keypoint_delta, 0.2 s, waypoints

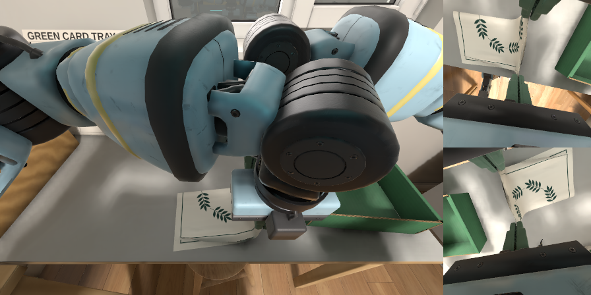R 60 273 217, 0 100 -1, -100 0 0, 2. L 67 282 106, 0 100 6, 100 0 1, 2. Base. Head 0 46. Camera 1152, 0 72 70, 100 0 0

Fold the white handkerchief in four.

R481491499496500500505500500 L483493498496500500505500500 B500500500
